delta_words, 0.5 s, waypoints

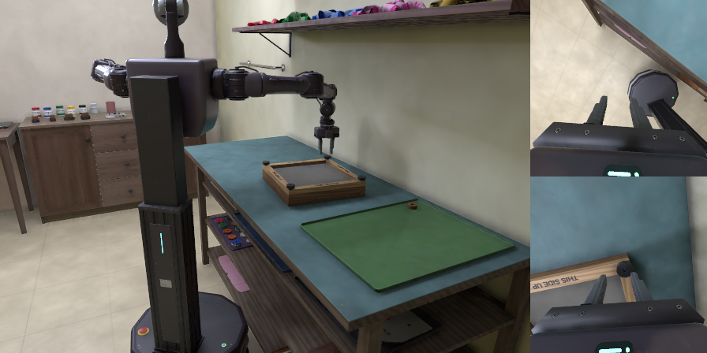R 294 495 1743, 1 100 0, 99 -1 17, 43. L -474 490 1831, 0 100 0, 79 0 -62, 40. Base. Camera 608, 0 34 94, 100 0 0

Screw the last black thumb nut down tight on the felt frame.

R left 53 up 9 near 50 tipleft 1 open 17 L near 1 tipaway 0 B500500500
